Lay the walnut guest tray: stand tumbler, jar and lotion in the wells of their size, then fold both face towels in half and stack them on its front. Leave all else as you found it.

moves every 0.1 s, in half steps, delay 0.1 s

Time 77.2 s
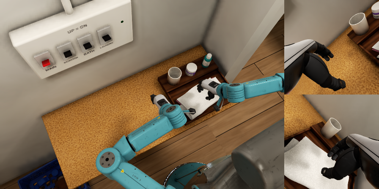C567 R574778366499600502440497580029t516524624i521567625m504569625e662727360 L523762343500600500547500412070t515496624i521411625m504410625e476722277

R461544475t501519495i500489497m500493498
R473546482500498500500t500500501i500501500m500499500
R483544490i500505502m500502501
R488534493i500508502
R493520496
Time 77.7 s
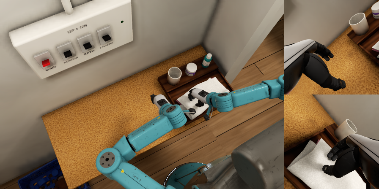C567 R567788362499600502439497579026t515527624i521567625m504568625e655733358 L523762343500600500547500412070t515496624i521411625m504410625e476722277

Rt500498500m500501500
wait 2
Rt500498500m500501500
R501502503500504500500
R501502510500508500500t501498500m500502500
R502502517500514500500t501498500i501502500
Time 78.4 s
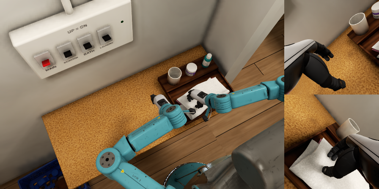C567 R567790362499600503439497579029t515525624i521569625m504569625e654735357 L523762343500600500547500412070t515496624i521411625m504410625e476722277

R502500520500516500500m500502501
R502500520500516500500
R502502520500514500500t499501500
R503502518500514500500t500508499i499496500m500499500
R503500518500514500500t500514498i499492499m500497499
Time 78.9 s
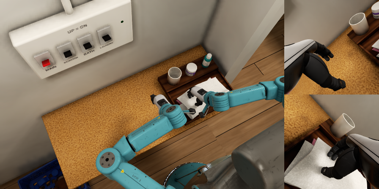C567 R567790366499600502450497586033t516522624i522570625m504570625e653736357 L523762343500600500547500412070t515496624i521411625m504410625e476722277

R503500515500512500500t501516496i499491498m500495498
Rt500509498m500496499
Rt500502500i500498500m500498500
Rt499497501i500501501m500500501
Rt499496501i500502501
R500496500 L502502501t500497500i500503500m500503500
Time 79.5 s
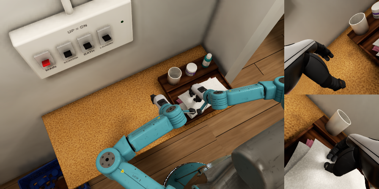C567 R568789369499600502457497590012t516536622i521561624m504565624e652736357 L523762343500600500547500412070t515496624i521411625m504410625e476722277

R500476500498500499500t500493502i500505501m500503501 L512510511499506502500t500495500i500506500m500505500
R505452503497498498500t500487502i500511501m500508501 L525518524500514504500m500505500e515500522
R521444512497488498500t500485502i500513501m500511501 L537526536500520504500t500495500i500504500m500505500
R541448521498478499500t500488500i500510500m500509500 L545532542500524504500m500501500
R556454528498470499500 L549536547500526504500t501485499i500510500m500505500
